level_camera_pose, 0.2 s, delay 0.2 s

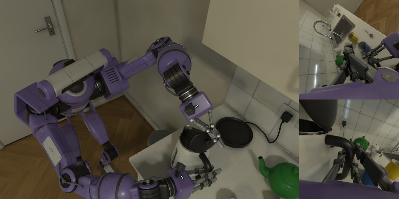R 237 782 408, 91 15 38, 39 -5 -92, 22. L 228 599 419, 55 56 -62, -81 53 -24, 0. Camera 924, 1 70 71, 100 -1 0
R559696352591515538539495408022 L557650355555556438419553476000

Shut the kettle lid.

R559696352591515538539496408000
